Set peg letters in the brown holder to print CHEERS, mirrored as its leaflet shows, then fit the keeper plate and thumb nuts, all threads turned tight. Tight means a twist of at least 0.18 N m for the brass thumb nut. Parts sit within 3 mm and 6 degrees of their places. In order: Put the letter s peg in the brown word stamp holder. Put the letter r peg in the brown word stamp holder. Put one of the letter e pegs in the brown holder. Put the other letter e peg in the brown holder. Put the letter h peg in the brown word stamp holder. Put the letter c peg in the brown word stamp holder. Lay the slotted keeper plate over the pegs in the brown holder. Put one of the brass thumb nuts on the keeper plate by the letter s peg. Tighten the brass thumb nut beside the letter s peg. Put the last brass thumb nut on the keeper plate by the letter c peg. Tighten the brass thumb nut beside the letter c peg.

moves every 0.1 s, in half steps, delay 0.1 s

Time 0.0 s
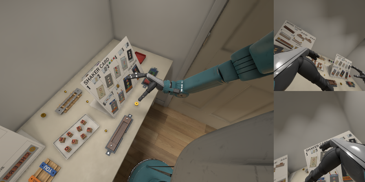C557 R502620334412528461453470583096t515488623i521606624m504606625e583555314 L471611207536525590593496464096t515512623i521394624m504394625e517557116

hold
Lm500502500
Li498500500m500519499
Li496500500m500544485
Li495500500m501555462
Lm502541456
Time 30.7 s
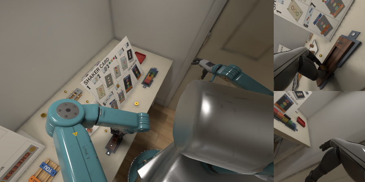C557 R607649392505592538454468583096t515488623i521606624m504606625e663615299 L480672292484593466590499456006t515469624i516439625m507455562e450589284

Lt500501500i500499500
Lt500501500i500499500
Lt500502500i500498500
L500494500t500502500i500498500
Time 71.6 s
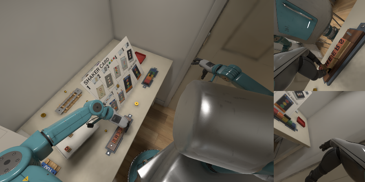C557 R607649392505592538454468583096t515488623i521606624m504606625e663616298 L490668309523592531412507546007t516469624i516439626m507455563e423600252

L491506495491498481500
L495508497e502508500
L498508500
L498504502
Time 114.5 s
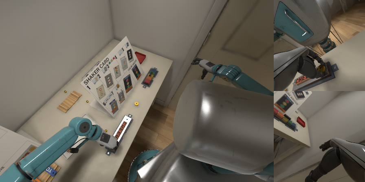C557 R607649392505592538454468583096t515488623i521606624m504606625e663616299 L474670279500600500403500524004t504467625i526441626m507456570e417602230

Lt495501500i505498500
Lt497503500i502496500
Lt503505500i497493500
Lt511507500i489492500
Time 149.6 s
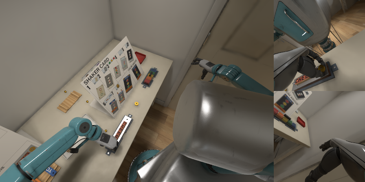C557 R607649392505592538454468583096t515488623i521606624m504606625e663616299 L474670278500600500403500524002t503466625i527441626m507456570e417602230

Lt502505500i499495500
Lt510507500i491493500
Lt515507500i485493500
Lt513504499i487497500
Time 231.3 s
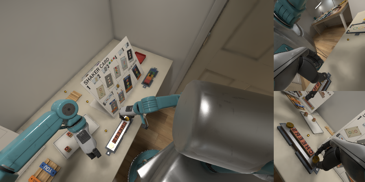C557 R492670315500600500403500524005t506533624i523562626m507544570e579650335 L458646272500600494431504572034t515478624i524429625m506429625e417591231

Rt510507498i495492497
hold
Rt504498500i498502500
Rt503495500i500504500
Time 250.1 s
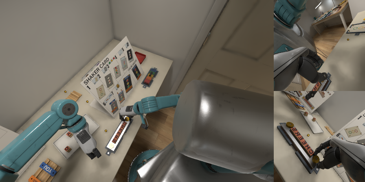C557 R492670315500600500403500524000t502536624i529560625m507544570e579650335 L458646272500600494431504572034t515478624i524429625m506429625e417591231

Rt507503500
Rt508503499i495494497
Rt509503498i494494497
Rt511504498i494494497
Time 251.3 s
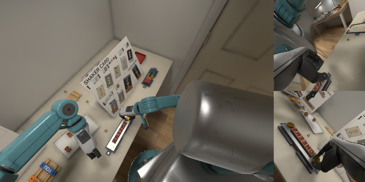C557 R493670315500600500403500524012t514528624i515566626m507544570e579650335 L458645272500600494431504572034t515478624i524429625m506429625e417591231

Rt489501500i511499500
Rt485505500i513495500
Rt488508500i510493499
Rt496508500i504492499
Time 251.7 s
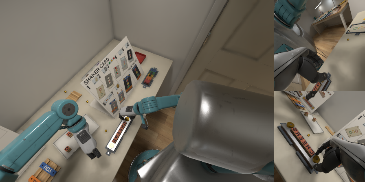C557 R493670315500600500403500524013t505527624i526566626m507544570e579650335 L458645272500600494431504572034t515478624i524429625m506429625e417591231

Rt504510499i498491498
Rt508510499i494489498
Rt508506499i495492498
hold
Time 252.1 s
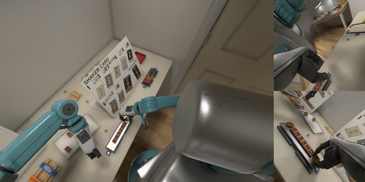C557 R492670315500600500403500524000t502537624i529559625m507544570e579650335 L458646272500600494431504572034t515478624i524429625m506429625e417591231

Rt508503500i496494498
Rt509503499i495494497
Rt510503499i493494497
Rt511504498i493494497
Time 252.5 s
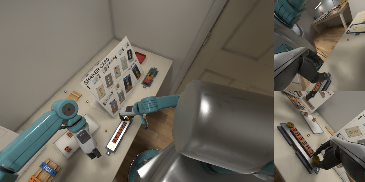C557 R492670315500600500403500524001t503536624i526560626m507544570e579650335 L458646272500600494431504572034t515478624i524429625m506429625e417591231

Rt512505498i493493497
Rt512506498
Rt512507499i496492498
Rt509507499i498492498
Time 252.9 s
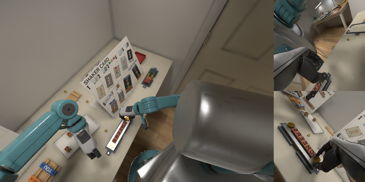C557 R492670315500600500403500524007t507532623i519563625m507544570e579650335 L458646272500600494431504572034t515478624i524429625m506429625e417591231

Rt507502500i498497499
Rt506496500i499503499
Rt504494500i500505500
Ri500504500
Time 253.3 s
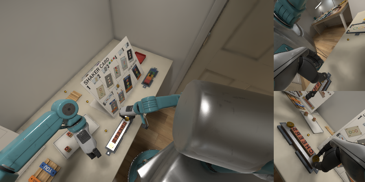C557 R493670315500600500403500524010t512530624i515565625m507544570e579650335 L458646272500600494431504572034t515478624i524429625m506429625e417591231

hold
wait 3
Rm500499503
Rt500499501
Rt500498501i500502500m499500502
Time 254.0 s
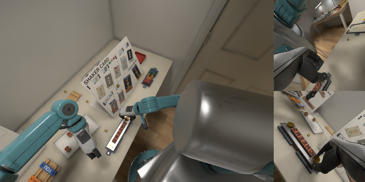C557 R493670315500600500403500524016t515525624i515569625m507544571e579650335 L458645272500600494431504572034t515478624i524429625m506429625e417591231

R500490500502502500500m499500502
R500478498502506502500
R499476496504518501500m500500501
R501484496506528501500
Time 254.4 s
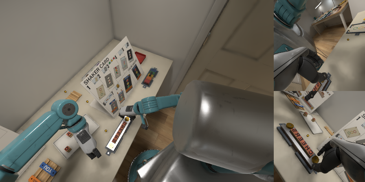C557 R493668315500600501403500526018t515523625i516571625m506543574e578649335 L458645272500600494431504572034t515478624i524429625m506429625e417591231

R501490496509530503500
R499492496509528503500
R500496498504518501500
hold
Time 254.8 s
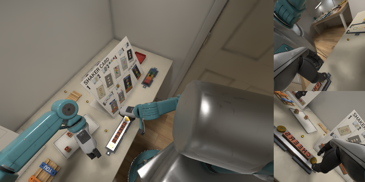C557 R493665314499600506411496545019t515523625i516571625m506543574e573651331 L458645272500600494431504572034t515478624i524429625m506429625e417591231

hold
hold
Rt500499500i500501500
Rt500492501i501509502m500502507
Rt500480501i502518502m499511531
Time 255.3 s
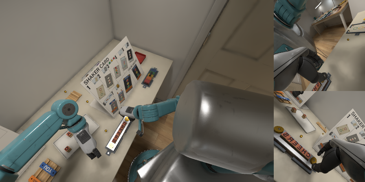C557 R493665314499600506412496547020t515523625i516571625m506543575e572651331 L458645272500600494431504572034t515478624i524429625m506429625e417591231

Rt500471499i505528499m499540547
Rt501473498i504523498m500553540
Rt501482497i506515498m501549520
Ri504507498m501529503
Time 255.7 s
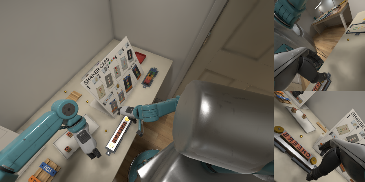C557 R493665314499600506412496547086t515493624i520601626m505586624e572651331 L458645272500600494431504572034t515478624i524429625m506429625e417591231

Rt500497499i503503499m501513500
hold
hold
hold
hold
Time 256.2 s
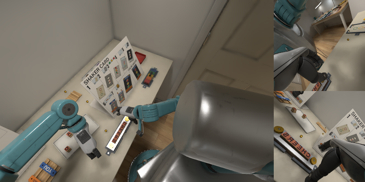C557 R493665314499600506412496547096t515488623i524604625m506606626e572651331 L458645272500600494431504572034t515478624i524429625m506429625e417591231

hold
Rt500502501i500499500
Rt500512502i500494501m500494500
Rt500517501i500490500m500489499
Ri500493499m500489500
Rt500510500m500488500
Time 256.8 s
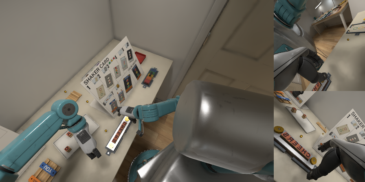C557 R493665314499600506412496547079t516501625i523594627m506598625e572651331 L458645272500600494431504572034t515478624i524429625m506429625e417591231

Ri500494499m500488500
Rt500506500i500490500m500489500
Rt500511500i500497501m500499500
Rt500501500i500499500m500498500
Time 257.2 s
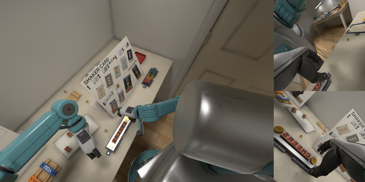C557 R493665314499600506412496547060t515509625i523585626m506584625e572651331 L458645272500600494431504572034t515478624i524429625m506429625e417591231

Rt500499500
Rt500509499i500493499m500492499
Rt499500500i500499500m500498500
Rt500502500i500499500m500498500
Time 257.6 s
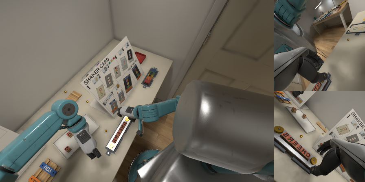C557 R493665314499600506412496547051t515516624i523582625m506581625e572651331 L458645272500600494431504572034t515478624i524429625m506429625e417591231

R500504500t500510499i500494500m500494500
R500510500500498500500t500502500i500497500m500497500
R500516500t500504500i500493500m500495500
R500518500t500502500i500495500m500495500
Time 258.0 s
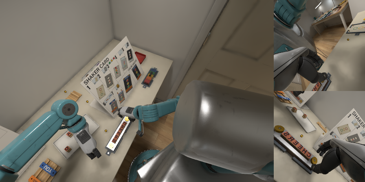C557 R493667314499600506412496547043t515520624i523579626m506577625e573651331 L458645272500600494431504572034t515478624i524429625m506429625e417591231

R500516500
R500514500i500494500m500496500
R500510500t501511498i500493499m500495499
Rt500501500i500497500m500499500
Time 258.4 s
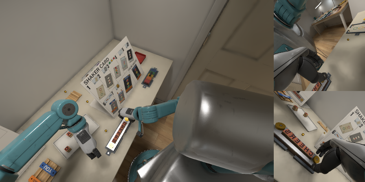C557 R493670314499600506412496547034t515523624i523572626m506572625e574652330 L458645272500600494431504572034t515478624i524429625m506429625e417591231

R500502500t500506499i500496499m500497499
Rt499498501i500498500m500498501
Rt500505501i500492500m500492501
Rt500500501i500498501m500498501
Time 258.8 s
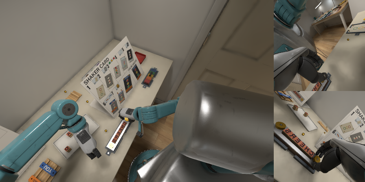C557 R493670314499600506412496547026t515527624i523567625m506568625e575653330 L458645272500600494431504572034t515478624i524429625m506429625e417591231

Rt501509498i500496499m500496498
Rt502520493i499491497m500491496
Rt503530487i498485494m499486493
Rt503529488i498486495m499486494
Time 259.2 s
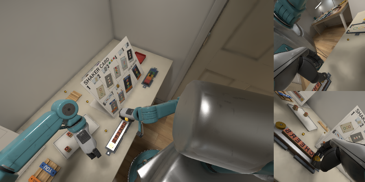C557 R493670314499600506412496547017t516532623i524563625m506565625e575653330 L458646272500600494431504572034t515478624i524429625m506429625e417591231

Ri498485495m499485494
hold
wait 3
R500498500500512500500
R500498500500526500500
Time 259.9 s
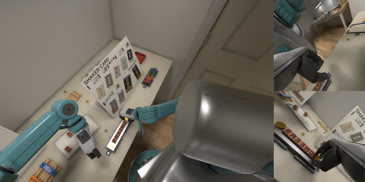C557 R493670314499600506412496547015t516533623i524562625m505563624e575653330 L458645272500600494431504572034t515478624i524429625m506429625e417591231

R500498500502532500500e477504482
R498498500502532500500
R498498500500532500500
R498500500500532500500
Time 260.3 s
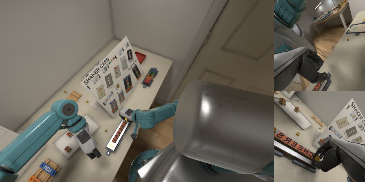C557 R492670314500600507425496566014t512533623i525561625m505564625e571654326 L458645272500600494431504572034t515478624i524429625m506429625e417590231

R500500500500534500500
R500500500500532500500
R500498502500520500500t510527489i497489496
R500498502
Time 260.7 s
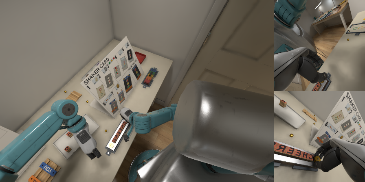C557 R492670314502600506441496581014t509533623i525560624m505564625e566655321 L458646271500600494431504572034t515478624i524429625m506429625e417591231

Rt512526490m501486494
Rt512525490m501487494
Rm500487494
R500498500500506500500t512525490
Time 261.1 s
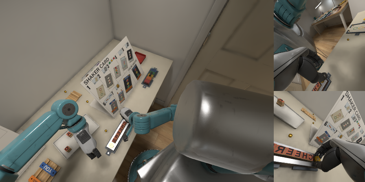C557 R492670314502600506442496581015t511533623i525561624m507564625e565655320 L458645272500600494431504572034t515478624i524429625m506429625e417591231

R498498500500514500500e494520452
R498498500500520500500e492534414
R500500500500524500500e491530410
R500500502502520500500t513525490i496489496e492516439
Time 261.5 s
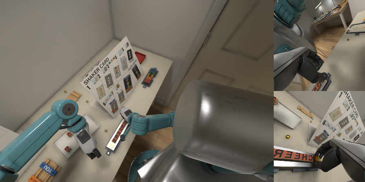C557 R492670314502600505450497587015t511533623i525561624m506564625e564659311 L458646272500600494431504572034t515478624i524429625m506429625e417591231

R500500502
hold
Rt514526489
hold
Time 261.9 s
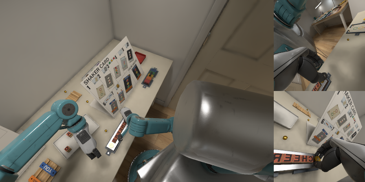C557 R492670314503600506455496589015t512532623i524561625m506564625e563661303 L458645271500600494431504572034t515478624i524429625m506429625e417591231

Rt511520493i498491497m500490496
Rt503507498i499497499m500497499
Rt499500500i500501500m500501500
Rt499499500m500501500
Rt500499500i500502500m500502500
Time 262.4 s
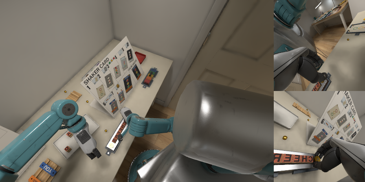C557 R492670314503600506456496590018t512531624i524562625m506565625e563661303 L458646272500600494431504572034t515478624i524429625m506429625e417591231

Rt500499500i500502500m500503500
Rt501494500i500506500m500506500
Rt503492500i499507500
Rt503494500i499505500m500502500
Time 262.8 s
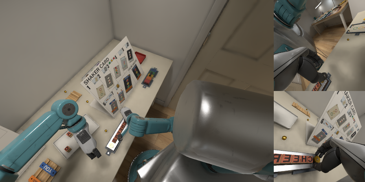C557 R492670314503600506456496590027t512526624i524567625m506570625e563661303 L458645272500600494431504572034t515478624i524429625m506429625e417591231

Rt502498500
Rt501500500
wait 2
R500500500500486500500e511500520
R502500500500470500500e521496543
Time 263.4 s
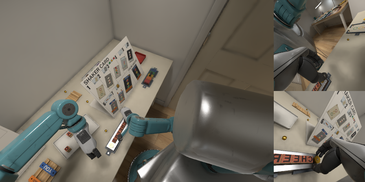C557 R492670314503600506456496590033t514522624i523571625m506570625e563661303 L458645272500600494431504572034t515478624i524429625m506429625e417591231

R504500501500462500500
R502500502500464500500
R500500502500468500500
R500500502500472500500
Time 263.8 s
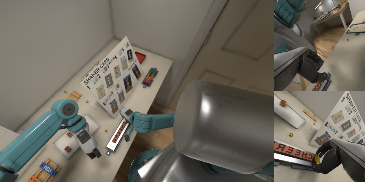C557 R493670314501600507436496577033t514523624i523571625m506570625e568660311 L458645272500600494431504572034t515478624i524429625m506429625e417591231

hold
R500500500498494500500
hold
R500500500500500500500t501502500i500498500m500498500
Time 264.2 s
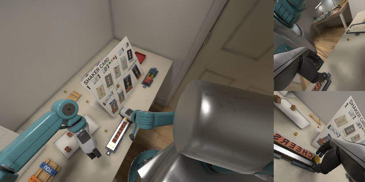C557 R493670315500600507427496568033t514523624i523571625m506570625e571660314 L458645272500600494431504572034t515478624i524429625m506429625e417591231

Rt501508500i500493500m500492500
Rt501511500i500489500m500489500
Rt500503500i500497500m500499500
Rt500506498i500499499m500498498
